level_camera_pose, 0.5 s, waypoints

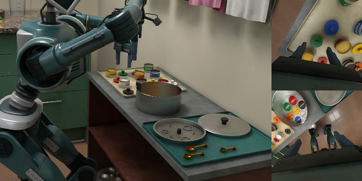R 17 402 1508, 0 100 0, -1 0 -100, 110. L -30 613 2058, 1 100 -1, 78 -1 -63, 69. Base. Camera 1441, 2 35 94, 100 -6 0
R504601627500600500499500400110 L493653764501600499578499437069 B500500500

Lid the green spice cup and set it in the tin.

L493653764501600500578499437028
